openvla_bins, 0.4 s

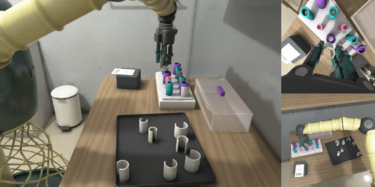R 109 -160 1052, -1 89 46, 49 41 -77, 35. Base. Camera 526, 0 -88 -47

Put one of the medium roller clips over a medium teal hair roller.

141 96 191 128 128 128 53 128 128 128
